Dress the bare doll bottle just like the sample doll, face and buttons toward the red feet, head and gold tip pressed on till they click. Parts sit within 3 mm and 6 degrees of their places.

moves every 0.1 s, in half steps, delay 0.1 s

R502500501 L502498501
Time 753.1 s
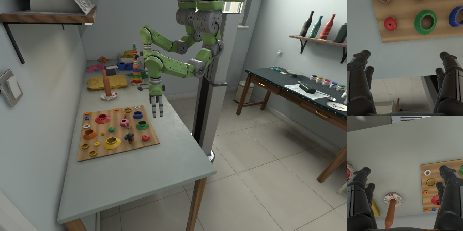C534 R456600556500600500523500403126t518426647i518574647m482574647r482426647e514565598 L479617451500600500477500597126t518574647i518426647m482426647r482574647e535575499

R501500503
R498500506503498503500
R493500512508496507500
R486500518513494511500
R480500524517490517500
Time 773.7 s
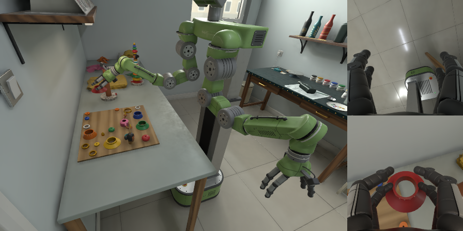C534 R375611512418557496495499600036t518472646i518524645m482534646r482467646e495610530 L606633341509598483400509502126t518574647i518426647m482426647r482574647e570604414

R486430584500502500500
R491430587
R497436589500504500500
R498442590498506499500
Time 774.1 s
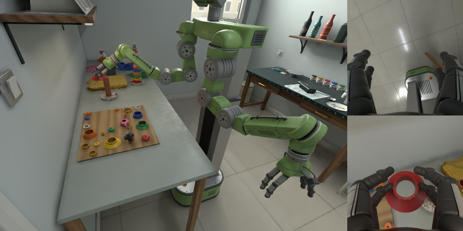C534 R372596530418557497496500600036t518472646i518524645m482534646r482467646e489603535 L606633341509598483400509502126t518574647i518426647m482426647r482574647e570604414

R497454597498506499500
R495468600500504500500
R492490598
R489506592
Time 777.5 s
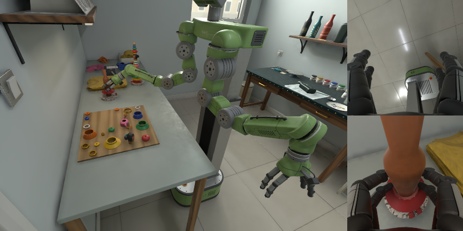C534 R370639561418558499499500600036t518472646i518524645m482534646r482467646e495616544 L606633341509598483400509502126t518574647i518426647m482426647r482574647e570604414

R502540501t500496500i500505501m500495499r500505499
R502524501t500489501i500513502m500503500r500496500
R502510501t500485501i500518502m500509500r500490500
Ri500515501m500510500r500489500
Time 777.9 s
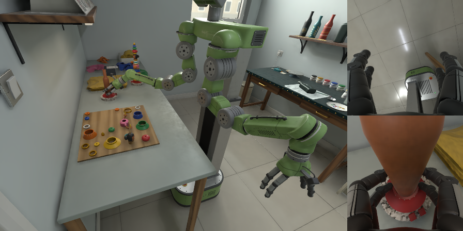C534 R369648561418557499499500600049t518466646i518531646m482535646r482466646e495619543 L606633341509598483400509502126t518574647i518426647m482426647r482574647e570604414

hold
Rm500504500r500496500
R504498502t500499500i500502500m500501500r500499500
R517492502
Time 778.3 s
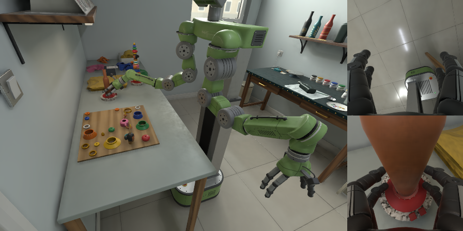C534 R370648561418557499499500600070t518457647i518543647m482544646r482456646e496619543 L606633341509598483400509502126t518574647i518426647m482426647r482574647e570604414

R533484502500498500500
R549472495500496500500
R556458485500492500500t500502500i500498500m500498500r500502500
R552442467500480500500t500504500i500494500m500494500r500506500
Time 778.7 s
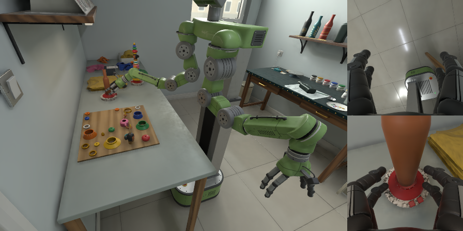C534 R376645560418557499498500600071t518457647i518543647m482544646r482456646e501619542 L606633341509598483400509502126t518574647i518426647m482426647r482574647e570604414

R546430450500470500500t500502500i500498500m500498500r500502500
R541422438498464499500
R536420433498460499500t500499500
R536416433498458499500
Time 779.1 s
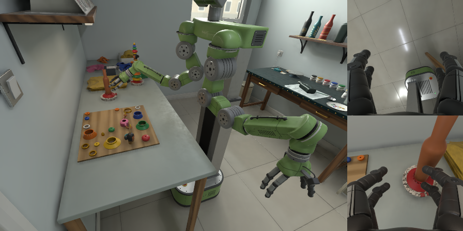C534 R387629548420557481476500597065t518459647i518540647m482541646r482459646e508616541 L606633341509598483400509502126t518574647i518426647m482426647r482574647e570604414

R537418432498458499500i500501500
R537418429498460499500
R536424426498460499500
R531430419498462499500
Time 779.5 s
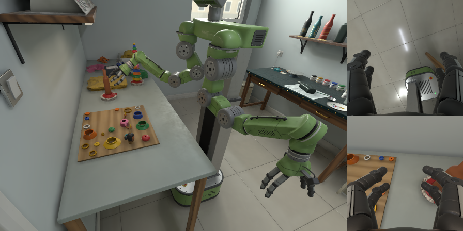C534 R394614535427557462453500588067t518459647i518541647m482541646r482459646e507611541 L606633341509598483400509502126t518574647i518426647m482426647r482574647e570604414

R528438411498464499500
R524448402498466499500
R518460396500470500500
R514474391500474500500
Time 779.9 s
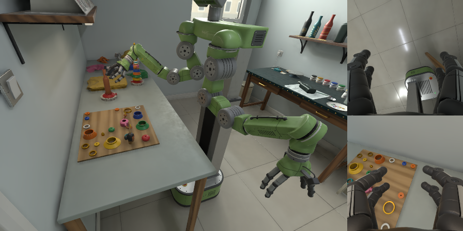C534 R401600513441557443431500572067t518459647i518541647m482541646r482459646e504605540 L606633341509598483400509502126t518574647i518426647m482426647r482574647e570604414

R509484388498478499500
R505496387498480499500
R504506388498482499500
R506516389498484499500
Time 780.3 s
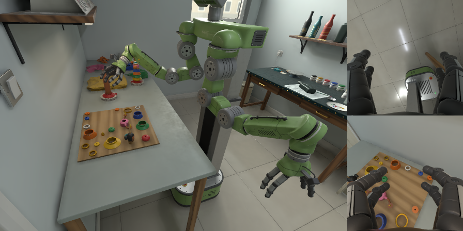C534 R403598489451558435420500561067t518459647i518541647m482541646r482459646e500602536 L606633341509598483400509502126t518574647i518426647m482426647r482574647e570604414

R509524391499482502500
R513534393499480502500
R515542397498478499500
R520552401498478499500
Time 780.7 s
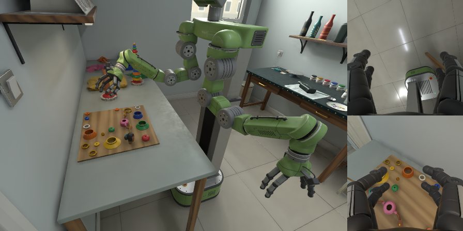C534 R405603468458558430414500551067t518459647i518541647m482541646r482459646e496603530 L606633341509598483400509502126t518574647i518426647m482426647r482574647e570604414

R523560408499476502500
R528566415499476502500
R531570419498474499500
R532574422498474499500
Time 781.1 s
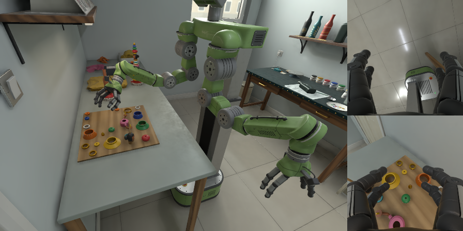C534 R411617445473558423406500534067t518459647i518541647m482541646r482459646e493606525 L606633340509598483400509502126t518574647i518426647m482426647r482574647e570604414

R531576423499474502500
R530574425499474502500
R529566431498476499500
R522552448498482499500
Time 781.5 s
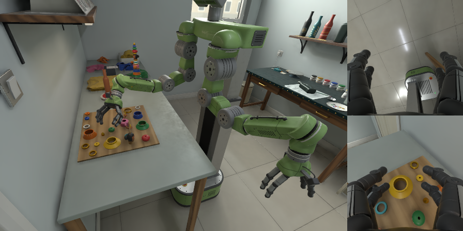C534 R417632429488558419401500515067t518459647i518541647m482541646r482459646e490610520 L606633341509598483400509502126t518574647i518426647m482426647r482574647e570604414

R514534466499488502500
R509516484499494502500
hold
hold
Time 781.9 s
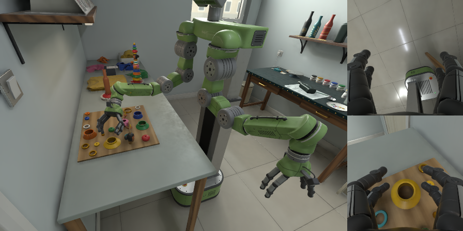C534 R420639422494557418400500507067t518459647i518541647m482541646r482459646e488611516 L606633340509598483400509502126t518574647i518426647m482426647r482574647e570604414

hold
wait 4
R499498502
hold
hold
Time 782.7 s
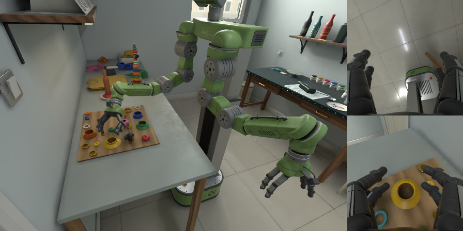C534 R420639422494557418400500508067t518459647i518541647m482541646r482459646e488611516 L606633341509598483400509502126t518574647i518426647m482426647r482574647e570604414

hold
R503506504500494500500
R504514502500490500500
R502526501500488500500
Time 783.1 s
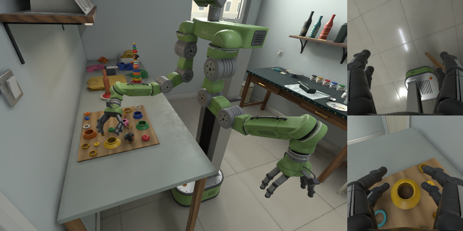C534 R420640422496557418400500505067t518459647i518541647m482541646r482459646e487610515 L606633341509598483400509502126t518574647i518426647m482426647r482574647e570604414

R502536501500490500500
R501540503
R501536503t500503500i500497500m500497500r500503500
R503528504500500500500t500508500i500492500m500492500r500508500
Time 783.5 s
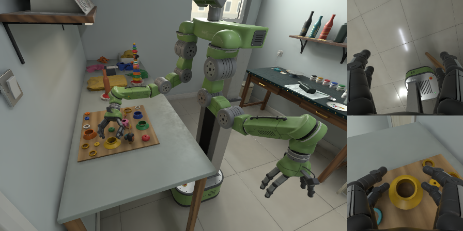C534 R420647422501557418400500499067t518459647i518541647m482541646r482459646e485611515 L606633341509598483400509502126t518574647i518426647m482426647r482574647e570604414

R504520502t500512500i500488500m500488500r500512500
R501510503t500512500i500488500m500488500r500512500
R501504503t500502499i500496499m500496499r500504499
Rt500502498i500494498m500492498r500508498
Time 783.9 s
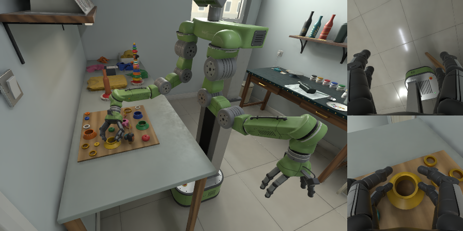C534 R420651422501557418400500499043t518471647i518530647m482533647r482466647e485613515 L606633341509598483400509502126t518574647i518426647m482426647r482574647e570604414

Rt500502499i500494498m500489498r500511498
Rt500504499m500489498
R501498503r500510498
R501490503t500501500
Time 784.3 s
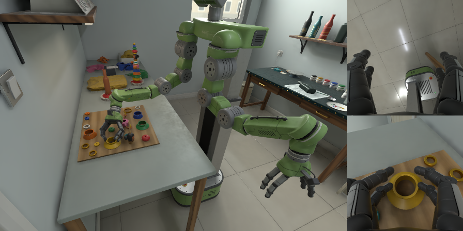C534 R420651422501557418400500499036t518473645i518524645m482533646r482467646e485613515 L606633341509598483400509502126t518574647i518426647m482426647r482574647e570604414

R501478503
R502464501
R502462501
R501474503
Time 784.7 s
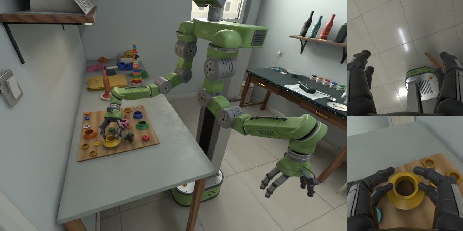C534 R420646422500557418400500500035t518473645i518524645m482533646r482467646e485612515 L606633341509598483400509502126t518574647i518426647m482426647r482574647e570604414

R501490503
hold
hold
hold
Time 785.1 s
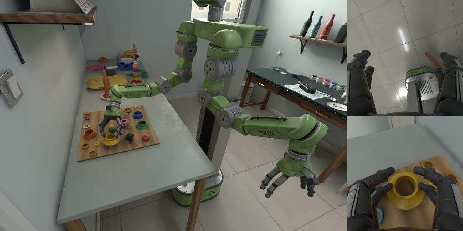C534 R420645422501558418400500499034t518473645i518524645m482533646r482467646e485611515 L606633341509598483400509502126t518574647i518426647m482426647r482574647e570604414

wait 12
R500496504
R496490516500502500500
R492482532500504500500
R484470558500506500500
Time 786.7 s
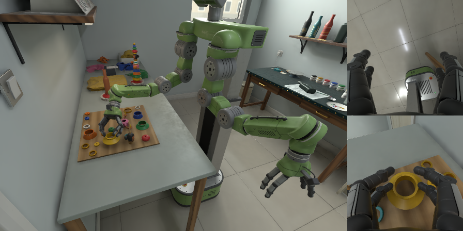C534 R420644423500558418400500500034t518473645i518524645m482533646r482467646e485611515 L606633340509598483400509502126t518574647i518426647m482426647r482574647e570604414

R478458577500508500500 L501498503
R473452590500510500500
R471450594500512500500
R469450595500512500500
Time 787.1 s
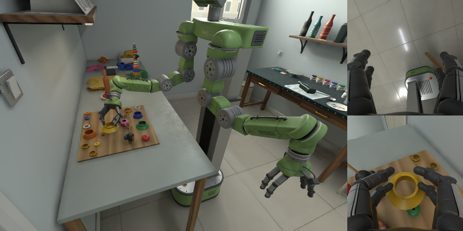C534 R414635440494557418400500507034t518473645i518524645m482533646r482467646e487610522 L606633341509598483400509502126t518574647i518426647m482426647r482574647e570604414

R470450596500512500500
R470450597500512500500
R470448597500512500500
R470448597501512498500
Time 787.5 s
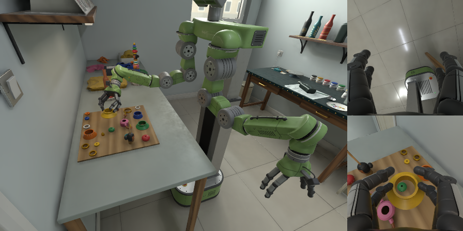C534 R407624460486557419401500516034t518473645i518524645m482533646r482467646e488608528 L606633340509598483400509502126t518574647i518426647m482426647r482574647e570604414

R470448597501512498500
R470448597500512500500
R470448597500512500500
R470448597500512500500
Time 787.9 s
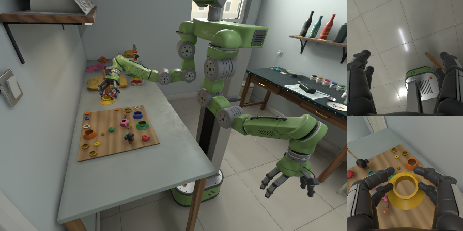C534 R401614480479557421403500525034t518473645i518524645m482533646r482467646e487603534 L606633341509598483400509502126t518574647i518426647m482426647r482574647e570604414

R470450597500512500500
R470450597500514500500
R470452597500516500500
R468452596502516501500
